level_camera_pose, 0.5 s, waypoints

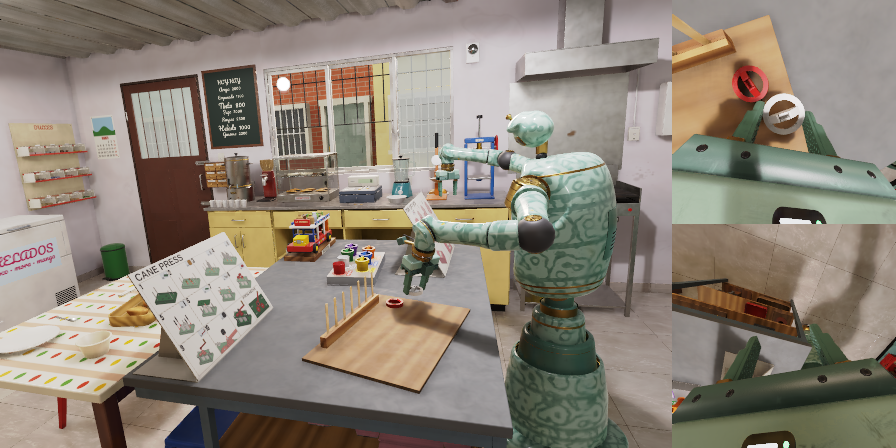R 558 335 2094, 0 100 0, 97 0 24, 69. L 217 491 1221, -16 95 27, 88 1 47, 54. Base. Camera 1413, -1 21 98, 100 7 0
R639584774500600500597500524069 L554623555484595527588501547054 B500500500

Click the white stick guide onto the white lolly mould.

L529608595470588536581503559042
